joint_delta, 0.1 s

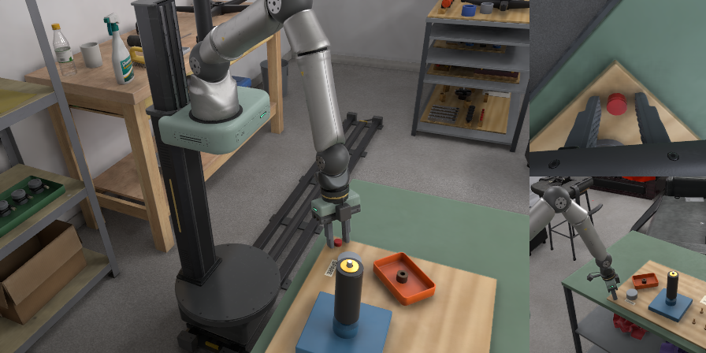R joints 19 52 -6 108 10 11 8, 513 -217 26, 13 -11 -99, 64 77 0, 34. Torso joints 577. Base. Camera 780 -1072 801, -40 74 -54, 89 45 -5

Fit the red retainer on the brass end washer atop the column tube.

R497500497498500503501500
